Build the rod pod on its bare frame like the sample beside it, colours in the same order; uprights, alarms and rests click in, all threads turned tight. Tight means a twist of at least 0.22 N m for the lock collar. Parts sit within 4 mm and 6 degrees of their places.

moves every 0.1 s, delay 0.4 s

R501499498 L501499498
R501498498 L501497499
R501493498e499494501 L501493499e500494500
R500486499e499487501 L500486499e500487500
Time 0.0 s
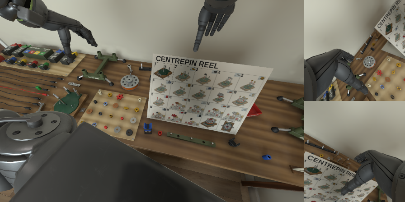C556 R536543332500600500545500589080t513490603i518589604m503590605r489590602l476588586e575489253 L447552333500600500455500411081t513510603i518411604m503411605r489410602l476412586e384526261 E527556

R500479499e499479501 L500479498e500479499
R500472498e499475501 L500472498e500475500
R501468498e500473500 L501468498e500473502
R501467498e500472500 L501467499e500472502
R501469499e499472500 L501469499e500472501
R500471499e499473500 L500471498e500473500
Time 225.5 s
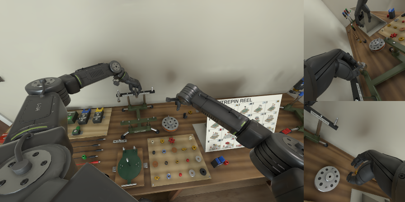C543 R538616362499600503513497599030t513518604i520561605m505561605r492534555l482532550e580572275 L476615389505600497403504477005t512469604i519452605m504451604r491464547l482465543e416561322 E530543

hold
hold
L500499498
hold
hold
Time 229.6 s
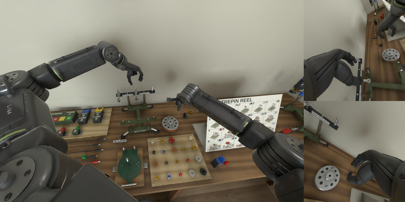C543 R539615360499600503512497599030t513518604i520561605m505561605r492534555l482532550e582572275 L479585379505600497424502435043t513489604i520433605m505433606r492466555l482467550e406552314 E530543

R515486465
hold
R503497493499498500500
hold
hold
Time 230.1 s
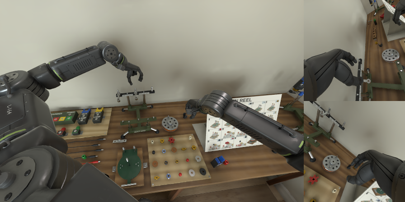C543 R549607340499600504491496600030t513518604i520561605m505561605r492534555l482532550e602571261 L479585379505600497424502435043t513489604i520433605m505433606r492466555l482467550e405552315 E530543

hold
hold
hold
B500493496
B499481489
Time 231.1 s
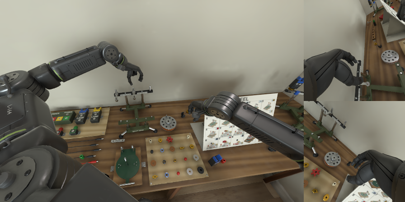C544 R551606336499600502488497599030t513518604i520561605m505561605r492534555l482532550e607570257 L480586378505600497424502435043t513489604i520433605m505433606r492466555l482467550e406552313 E530543

B494437463
B495441466
B496448470
B497458475
B498472483
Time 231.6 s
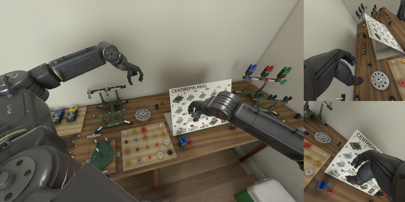C543 R550606336499600503488497599030t513518604i520561605m505561605r492534555l482532550e602570260 L479585379504600497424502435043t513489604i520433605m505433606r492466555l482467550e401552315 E530543

B499486491
B502496496
B506498495
B513497490
B519494484
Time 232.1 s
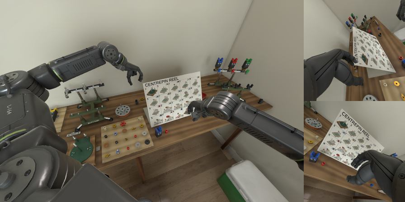C543 R549606337498600503488497599030t513518604i520561605m505561605r492534555l482532550e603570259 L478585379504600498424502435043t513489604i520433605m505433606r492466555l482467550e402552316 E530543

B525491479
B531488474
B536486470
B541485465
B545484462
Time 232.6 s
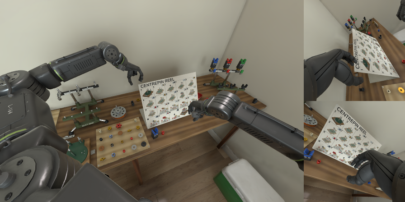C543 R551606337499600503488497599030t513518604i520561605m505561605r492534555l482532550e606570258 L480586379505600497424502435043t513489604i520433605m505433606r492466555l482467550e405552314 E530543

B549482458
B552480455
B555479453
B557478451
B559477450
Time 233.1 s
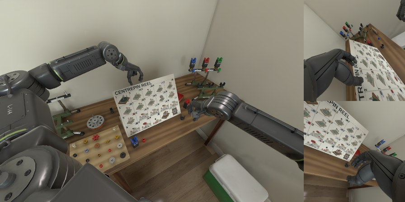C543 R550606337499600503488497599030t513518604i520561605m505561605r492534555l482532550e604570257 L480586379505600497424502435043t513489604i520433605m505433606r492466555l482467550e403552312 E530543

B560477449
B560477448
B559477448
B558477450
B557478452
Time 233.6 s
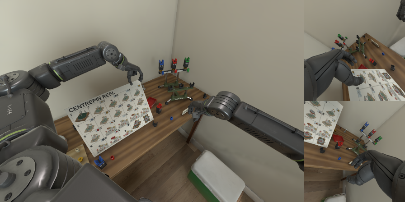C543 R550606337499600503488497599030t513518604i520561605m505561605r492534555l482532550e603570257 L479585379505600497424502435043t513489604i520433605m505433606r492466555l482467550e402552311 E530543

B555479453
B552481455
B549482458
B545483462
B540485466
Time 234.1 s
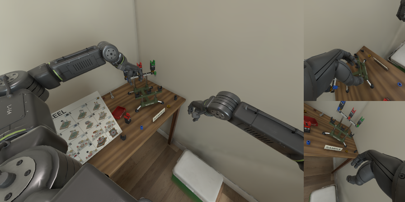C543 R550606336499600503488497599030t513518604i520561605m505561605r492534555l482532550e603570257 L479585379505600497424502435043t513489604i520433605m505433606r492466555l482467550e401552311 E530543

B535487470
B530490474
B525492479
B518494484
B512495490
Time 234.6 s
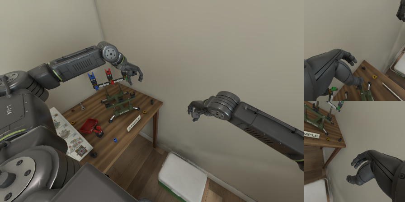C543 R550606336499600503488497599030t513518604i520561605m505561605r492534555l482532550e604570257 L479586379504600497424502435043t513489604i520433605m505433606r492466555l482467550e402552311 E530543

B506498495
hold
hold
hold
hold
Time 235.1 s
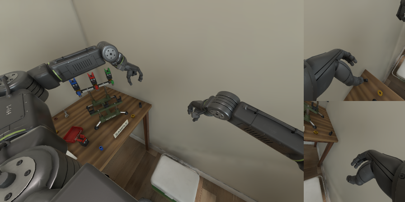C543 R549606336499600503488497599030t513518604i520561605m505561605r492534555l482532550e605570257 L479586379505600497424502435043t513489604i520433605m505433606r492466555l482467550e404552313 E530543

hold
hold
hold
hold
hold
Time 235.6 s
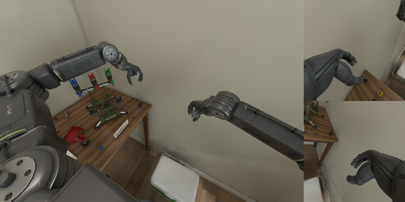C543 R550606337499600503488497599030t513518604i520561605m505561605r492534555l482532550e606570258 L479586379505600497424502435043t513489604i520433605m505433606r492466555l482467550e406552315 E530543

hold
hold
L501513505500492501500
L500528512500484501500
L500548521500474502500
L500560527500467502500
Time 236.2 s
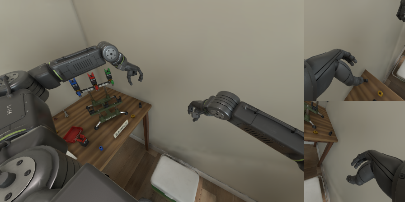C543 R550606337499600503488497599030t513518604i520561605m505561605r492534555l482532550e606570257 L479585379505600497424502435043t513489604i520433605m505433606r492466555l482467550e406552315 E530543

L500568531500462502500
L500571532500460502500
L500573532501460502500e537521524
L499573532501460502500e544523525
L499573532502460502500e551527525
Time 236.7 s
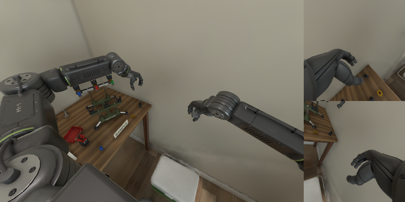C543 R550606337499600503488497599030t513518604i520561605m505561605r492534555l482532550e606570258 L479601386503600497446500416044t513489604i520433605m505433606r492466555l482467550e408554317 E530543

L499571530502461502500
L500564525502468502500
L500552518502476502500
L500534509502486502500
hold
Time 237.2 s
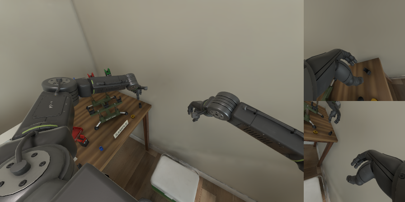C543 R550606337499600503488497599030t513518604i520561605m505561605r492534555l482532550e606570257 L478631400502600498500498400044t513489604i520433605m505433606r492466555l482467550e423563326 E530543

hold
hold
hold
hold
hold
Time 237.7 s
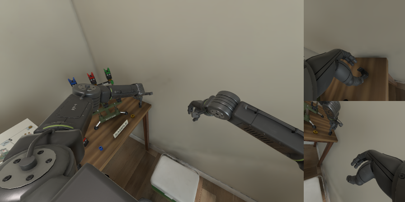C543 R550606336499600503488497599030t513518604i520561605m505561605r492534555l482532550e606570257 L478648406500600500526500403044t513489604i520433605m505433606r492466555l482467550e438573330 E530543

hold
L500499500
hold
hold
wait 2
L500508498
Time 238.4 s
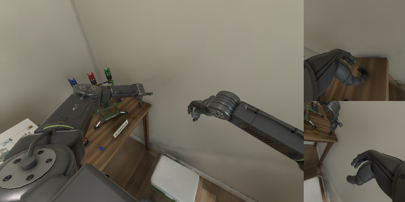C543 R550606337499600503488497599030t513518604i520561605m505561605r492534555l482532550e606570257 L478648407500600500526500404044t513489604i520433605m505433606r492466555l482467550e439573331 E530543

L499517497
L499522497
L499520497
L500512498
hold
hold
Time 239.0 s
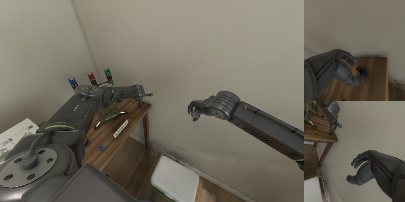C543 R550606337499600503488497599030t513518604i520561605m505561605r492534555l482532550e606570257 L478651407500600500526500404044t513489604i520433605m505433606r492466555l482467550e440574331 E530543

hold
Lt500497500i500503500m500503500
Lt500494500i500505500m500506500
Li500505500
Lt500496500i500505500m500506500
Lt500496500i500505500m500506500
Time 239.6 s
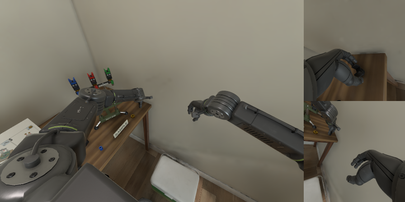C543 R550606337499600503488497599030t513518604i520561605m505561605r492534555l482532550e606570257 L478656406500600500526500404043t513489604i520433605m505433606r492466555l482467550e442577330 E530543

Li500505500m500506500
Lt500501500i500505500m500501499
Lt500497500i500501500m500502499
Lt501490498i499503499m500505498r500500499l500500499
Lt501484497i499505499m500507498r500500497l500500498
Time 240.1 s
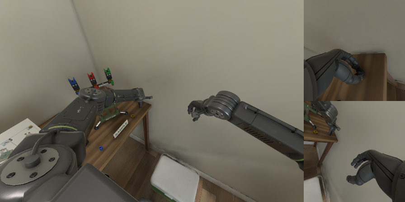C543 R550606337499600503488497599030t513518604i520561605m505561605r492534555l482532550e606570257 L478656406500600500526500404030t513483604i520440605m505441606r492466555l482467550e442577330 E530543

Lt501483496i499507498m499508497
Li499508498m499509497l501500498
Lr500500498l501500498
Lr500500498
Lr500500498l500500498
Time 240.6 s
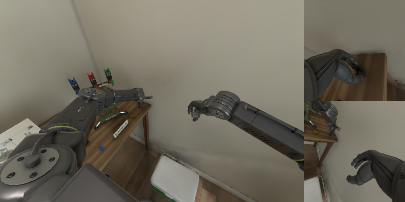C543 R550606337499600503488497599030t513518604i520561605m505561605r492534555l482532550e606570257 L478656406500600500526500404028t513482604i520442606m506442605r492466554l482467549e442577330 E530543

hold
Lr500500498l500500498
L500490498
L500476499
L500456499m500508498r500499498l500499499e487477503
L499438499
L499424499
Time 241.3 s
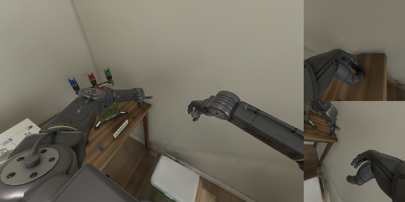C543 R550606337499600503488497599030t513518604i520561605m505561605r492534555l482532550e606570257 L478656406500600500526500404027t513482604i520442605m505443605r492466550l482467545e442577330 E530543

L499418498499499500500
L498415499
L498415499e487467498
L497415500e491466499
L496415500500499500500e497464500
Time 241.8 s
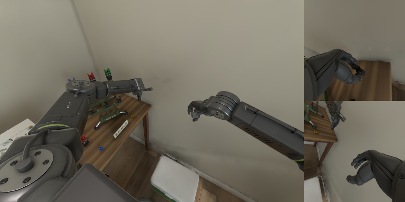C543 R550606336499600503488497599030t513518604i520561605m505561605r492534555l482532550e606570257 L478636407500600501526501404027t513482604i520442605m505442606r492465548l482466544e435569330 E530543

L495414501500498500500e500460499
L494414501e505452499
L490416503500497500500e507448496
L484418506500495500500e512445494
L472432506500490500500e509451491
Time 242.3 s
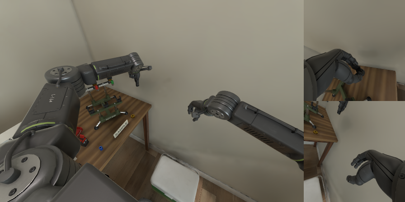C543 R550606337499600503488497599030t513518604i520561605m505561605r492534555l482532550e606570257 L476601407500600500528500404027t513482604i520442605m505442606r492465548l482466543e429555330 E530543

L455456504500485500500e498466489
L446491497500482500500e484488490
L447527490500483500500e472508490
L460549486500487501500e472519492
L475556488500492501500e480521496
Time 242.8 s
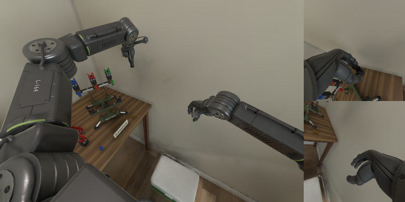C543 R550606337499600503488497599030t513518604i520561605m505561605r492534555l482532550e606570257 L470569410500600500535500406027t513482604i520442605m505442606r492465548l482466543e431534328 E530543

L488545491
L496526495t500484496r500499499l500499499
hold
L500502497
hold
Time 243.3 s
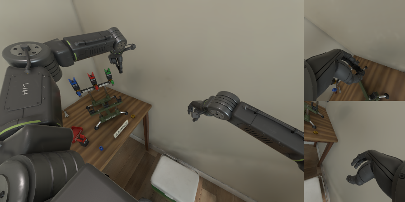C543 R550606337499600503488497599030t513518604i520561605m505561605r492534555l482532550e606570257 L452582407500600500553500415027t513482604i520442605m505442606r492465548l482466543e422535323 E530543

hold
R500487499
R501473499
R500456498e502466505
R500447498e503448505
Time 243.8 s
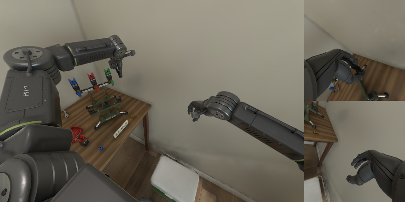C543 R550606337499600503488497599030t513518604i520561605m505561605r492534555l482532550e606570257 L452587406500600500553500415027t512482604i520442605m505442606r492464547l482465543e420538323 E530543

R500448498e502449503
R501457498e500457501
R501472498
R501486498
hold
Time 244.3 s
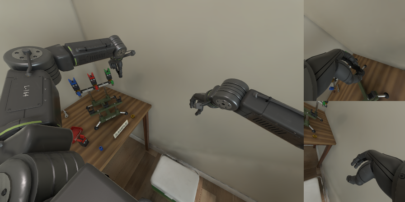C543 R550592337499600503488497599030t513518604i520561605m505561605r492534555l482532550e607561258 L452587406500600500553500415027t512482604i520442605m505442606r492464547l482465543e420538323 E530543

hold
hold
hold
B499501506
B497503516
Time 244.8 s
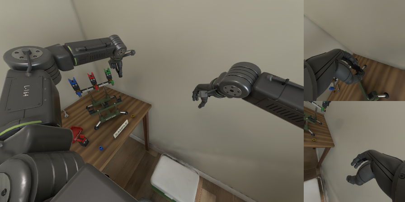C543 R550583337499600503488497599030t513518604i520561605m505561605r492534555l482532550e607549258 L452586406500600500553500415027t512482604i520442605m505442606r492464547l482465543e420538323 E530543

B495505529
B493507540
B491508551
B489510560
B487511567
R500499498 B486512573
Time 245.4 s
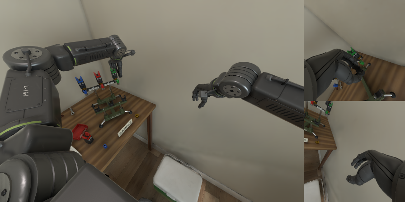C543 R550583336498600503488497599030t513518604i520561605m505561605r492534555l482532550e607549257 L451586406500600500553500415027t512482604i520442605m505442606r492464547l482465543e421538324 E530543

B485512578
B485513582
B485513583
B485513581
B485513578
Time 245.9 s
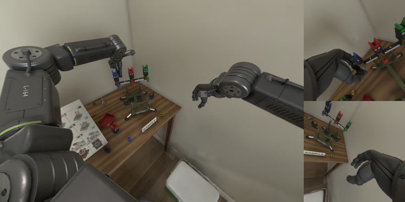C543 R550583336499600503488497599030t513518604i520561605m505561605r492534555l482532550e609549255 L451586406500600500553500415027t512482604i520442605m505442606r492464547l482465543e423538325 E530543

B486512573
B488511567
B489509559
B491508550
B493507540
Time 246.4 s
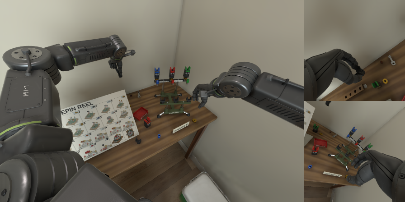C543 R550583336499600503488497599030t513518604i520561605m505561605r492534555l482532550e609549255 L452587406500600500553500415027t512482604i520442605m505442606r492464547l482465543e424538325 E530543

B495505528
L501499499 B497503516
B500501507
B504500510
B508501520
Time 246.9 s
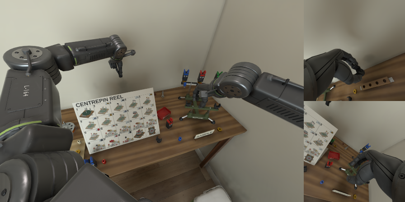C543 R550583337499600503488497599030t513518604i520561605m505561605r492534555l482532550e608550257 L452586406500600500553500415027t512482604i520442605m505442606r492464547l482465543e422538324 E530543

B513502533
B517503544
Lt502484496 B520504554
B523505563
B526506571
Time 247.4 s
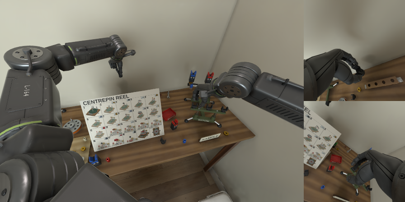C543 R550583337498600503488497599030t513518604i520561605m505561605r492534555l482532550e606550257 L452586407500600500553500415027t512482604i520442605m505442606r492464547l482465543e420538324 E530543

B528506576
B530506580
B531507582
B531507582
B529507580
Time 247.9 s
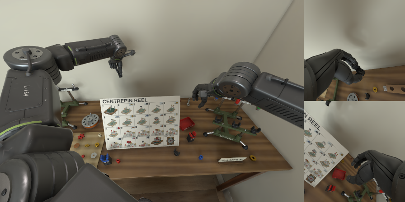C543 R550583337499600503488497599030t513518604i520561605m505561605r492534555l482532550e607550254 L451586406500600500553500415027t513482604i520442605m505442606r492464547l482465543e422538324 E530543

B528506577
B526506571
B524505564
B521504555
B517503546
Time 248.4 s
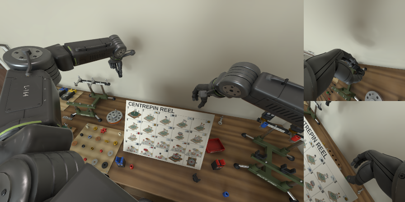C543 R550583336499600503488497599030t513518604i520561605m505561605r492534555l482532550e607549254 L451587406500600500553500415027t513482604i520442605m505442606r492464547l482465543e422538323 E530543

B513503535
B508502523
B504501511
hold
hold
